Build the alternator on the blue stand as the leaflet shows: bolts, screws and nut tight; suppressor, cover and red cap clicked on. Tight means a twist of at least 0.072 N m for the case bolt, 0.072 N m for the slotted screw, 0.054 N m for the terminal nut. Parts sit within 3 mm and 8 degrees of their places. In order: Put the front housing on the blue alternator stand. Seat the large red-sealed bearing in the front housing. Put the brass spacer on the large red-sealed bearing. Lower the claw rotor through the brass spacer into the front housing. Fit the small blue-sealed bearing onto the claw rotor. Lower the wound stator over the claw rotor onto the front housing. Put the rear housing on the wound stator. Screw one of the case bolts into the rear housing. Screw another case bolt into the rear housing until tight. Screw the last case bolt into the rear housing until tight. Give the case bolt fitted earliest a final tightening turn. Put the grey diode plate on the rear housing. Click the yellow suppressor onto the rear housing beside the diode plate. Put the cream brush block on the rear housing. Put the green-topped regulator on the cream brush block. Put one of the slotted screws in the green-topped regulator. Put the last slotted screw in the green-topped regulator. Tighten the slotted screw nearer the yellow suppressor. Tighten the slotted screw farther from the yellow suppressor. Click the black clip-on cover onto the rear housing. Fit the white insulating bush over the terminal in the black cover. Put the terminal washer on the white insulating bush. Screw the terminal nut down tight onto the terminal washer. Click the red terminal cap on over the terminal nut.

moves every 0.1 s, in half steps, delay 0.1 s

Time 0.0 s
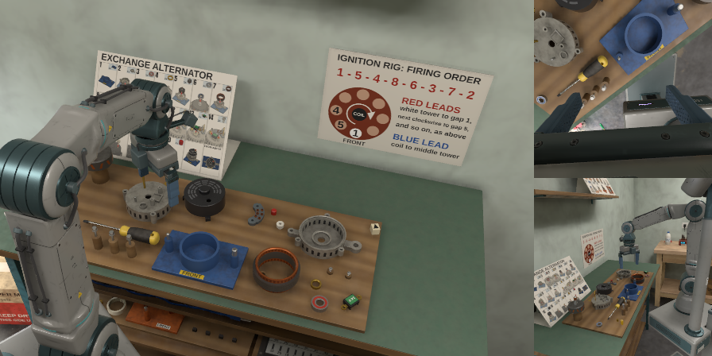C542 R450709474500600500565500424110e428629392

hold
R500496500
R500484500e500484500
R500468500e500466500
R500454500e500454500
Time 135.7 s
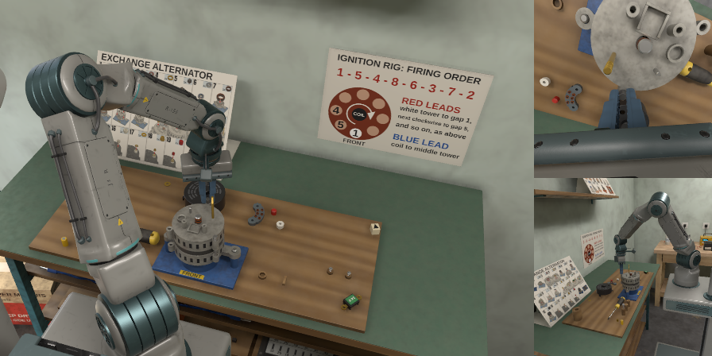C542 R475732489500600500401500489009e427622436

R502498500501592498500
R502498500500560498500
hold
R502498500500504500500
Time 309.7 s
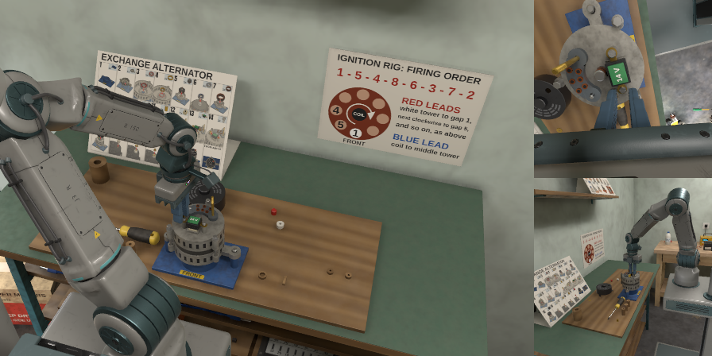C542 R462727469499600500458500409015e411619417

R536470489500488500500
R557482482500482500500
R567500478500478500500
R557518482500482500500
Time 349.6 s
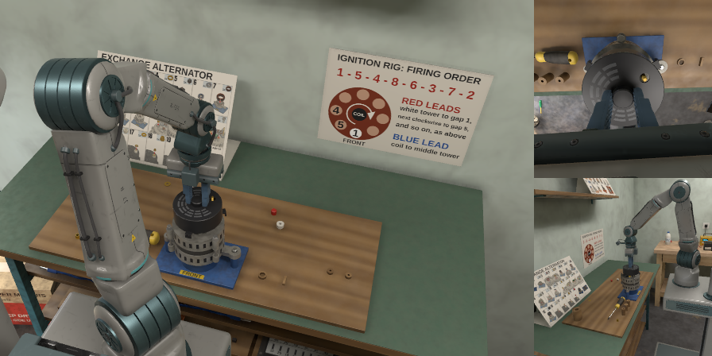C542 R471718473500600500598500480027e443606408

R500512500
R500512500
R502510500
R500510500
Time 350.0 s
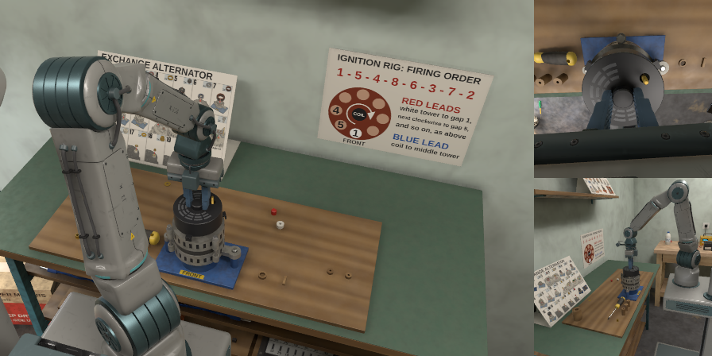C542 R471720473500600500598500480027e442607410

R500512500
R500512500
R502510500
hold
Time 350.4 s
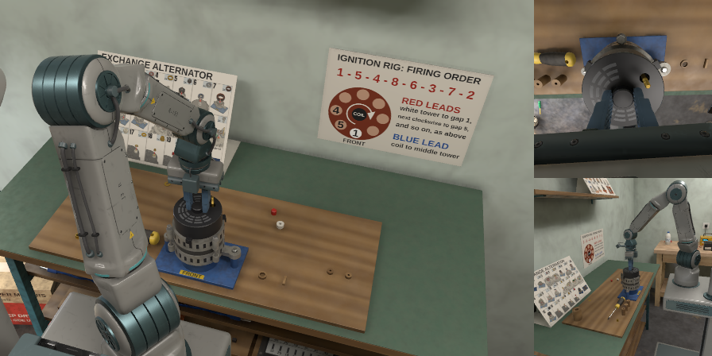C542 R471723473500600500598501480027e441607413

R500500500
hold
hold
hold
hold
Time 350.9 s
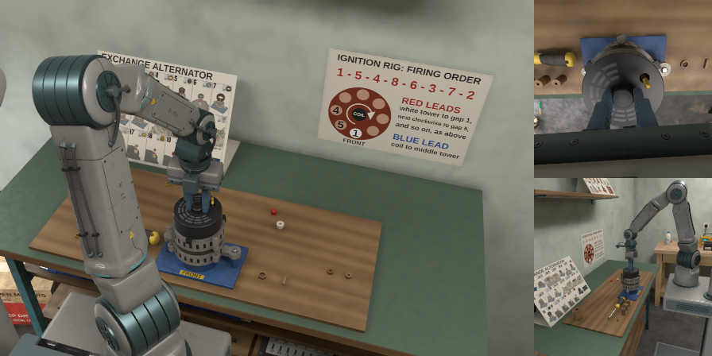C542 R471723473500600501598501480027e441607413

hold
R500502500
R502506500
R502510500
R500514500
R500516500
R500520500
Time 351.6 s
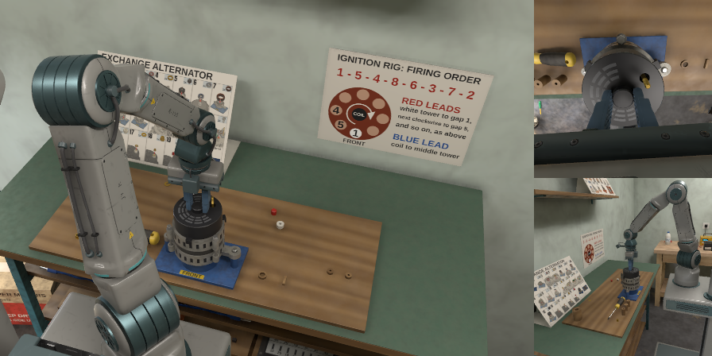C542 R471723473499600501598501480027e441607413

hold
R502518500
R502518500498500500500
hold
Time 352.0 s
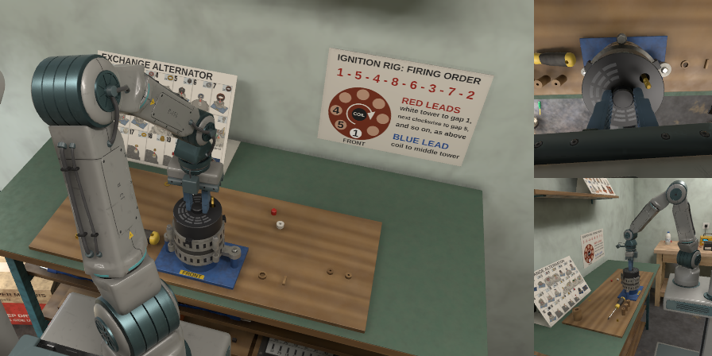C542 R471723473500600501598501480027e441607413

hold
R502506500
R502498500
R502496500
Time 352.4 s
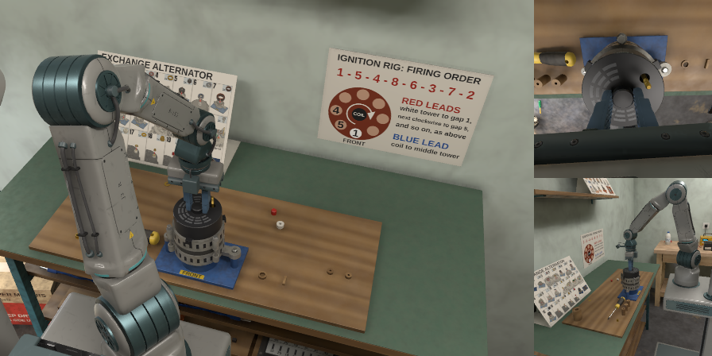C542 R471723473499600500598501480027e441608413

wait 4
R500500500500500500500
hold
hold
hold
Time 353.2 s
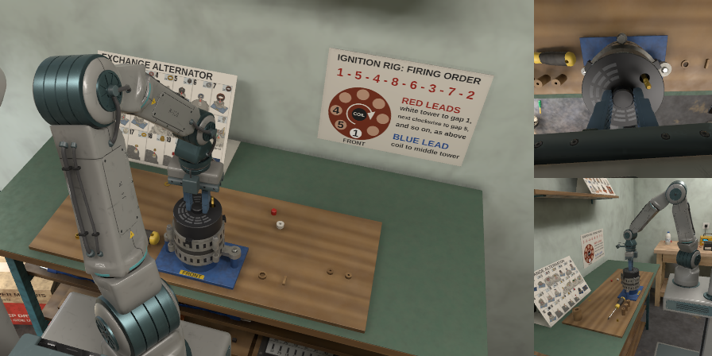C542 R471723473499600500598501480027e441607413

R500500500500500500513
hold
hold
hold
R502494500
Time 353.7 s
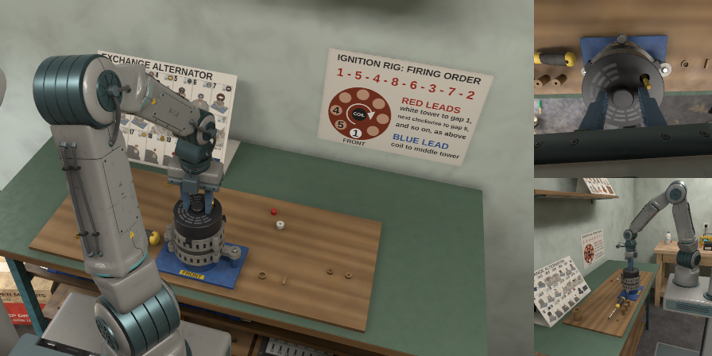C542 R471723473499600500598501480040e441607413

R502482500
R507466502500502500500
R516452508
R533452519500504500500
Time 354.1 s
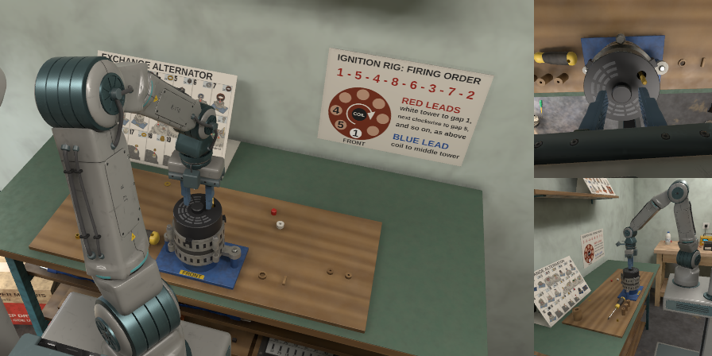C542 R472718473499600500598501479040e442606410

R548470527500506500500
R562498536500510500493
R574526544500510500500
R581548544500510500500
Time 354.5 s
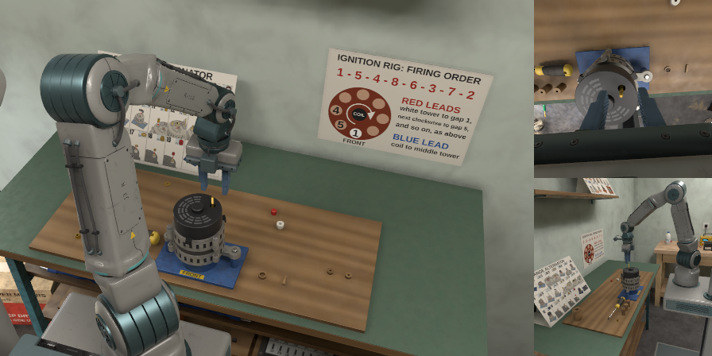C542 R482714479499600500597501474033e443607414

R580566542500510500500
R576578541500510500500e520560608
R572584540500510500500e529566602
R569586539501510498500e539566591
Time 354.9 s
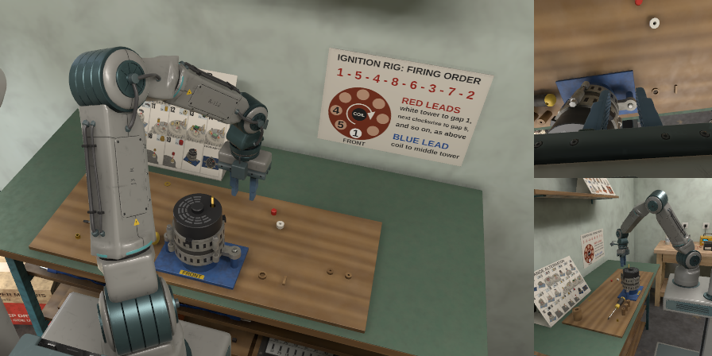C542 R498728489499600500595501468033e445618437

R571586538501510498500e547566583
R569582539502508500500e551570574
R565578538502508500500
R557572531502508500500
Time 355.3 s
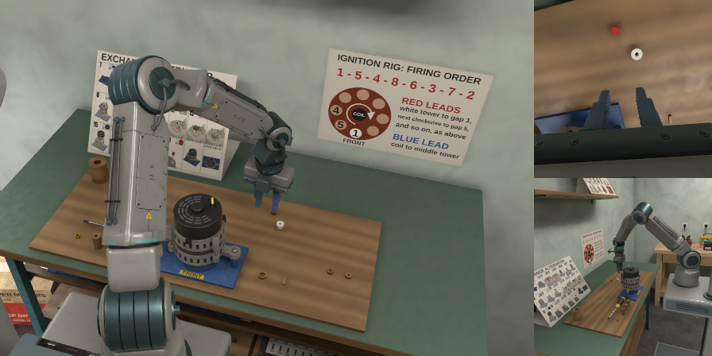C542 R512745497499600500592501461033e454632455

R543560524
R529548516502504500500
R513532509
R505520503
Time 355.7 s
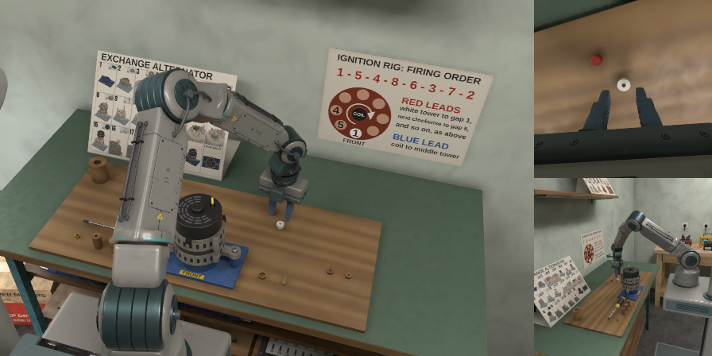C542 R520757502499600500591501458033e462644464

hold
R500502500
hold
hold
R500518500
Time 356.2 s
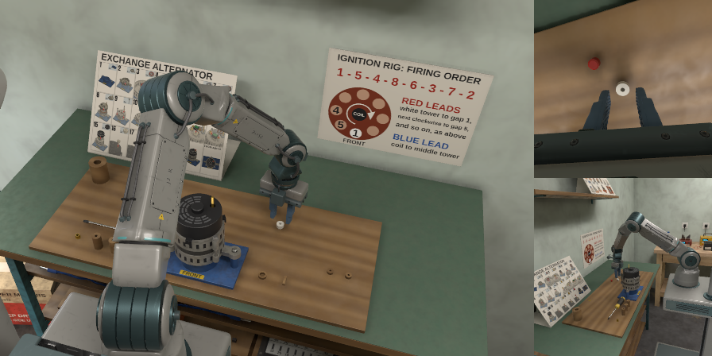C542 R521758502499600501591501458033e463645465

R500532500
R500534500
R500522500
R500510498
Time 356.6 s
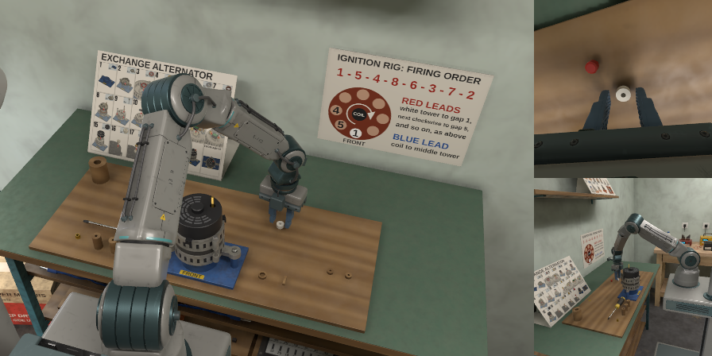C542 R521763502499600501591501458033e464648466

hold
hold
R500500500500500500475
hold
